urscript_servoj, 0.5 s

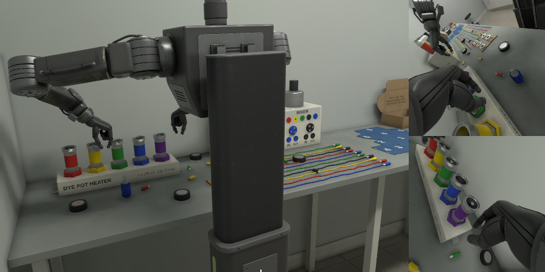R joints 70 35 -97 123 30 -64 68, 431 -10 185, 3 3 -100, 85 53 4, 8, tips 12 25 104, 13 54 105, 5 36 62, -8 34 55, -18 33 49. L joints 77 71 -100 98 123 -61 -88, 420 291 177, 1 0 -100, 16 99 0, 4, tips 13 -27 104, 13 -52 105, 5 -36 61, -8 -33 54, -18 -33 49. Torso joints 896. Base. Camera -825 452 528, 88 -40 -27, -43 -90 -4
servoj([1.2286, 0.6193, -1.6974, 2.1402, 0.5304, -1.1252, 1.1913]) # right
rq_move(231) # right
set_thumb([0.012, 0.025, 0.104]) # right
set_index([0.013, 0.054, 0.105]) # right
set_middle([0.005, 0.036, 0.062]) # right
set_ring([-0.008, 0.034, 0.055]) # right
set_little([-0.018, 0.033, 0.049]) # right
servoj([1.3507, 1.2353, -1.7492, 1.7116, 2.1412, -1.0618, -1.5358]) # left
rq_move(242) # left
set_thumb([0.013, -0.027, 0.104]) # left
set_index([0.013, -0.052, 0.105]) # left
set_middle([0.005, -0.036, 0.061]) # left
set_ring([-0.008, -0.033, 0.054]) # left
set_little([-0.018, -0.033, 0.049]) # left
set_torso([0.896])
set_base([0.000, 0.000, 0.0000])

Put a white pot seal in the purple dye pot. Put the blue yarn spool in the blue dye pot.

servoj([0.9749, 0.8998, -1.7977, 2.3723, 0.1245, -1.2628, 1.4758]) # right
rq_move(230) # right
set_thumb([0.012, 0.025, 0.105]) # right
set_middle([0.005, 0.037, 0.062]) # right
set_little([-0.018, 0.033, 0.050]) # right
servoj([1.2209, 1.2861, -1.8681, 1.9626, 1.9710, -0.8527, -1.5481]) # left
rq_move(231) # left
set_thumb([0.013, -0.025, 0.105]) # left
set_index([0.013, -0.054, 0.106]) # left
set_middle([0.005, -0.036, 0.063]) # left
set_ring([-0.008, -0.034, 0.054]) # left
set_little([-0.018, -0.033, 0.050]) # left
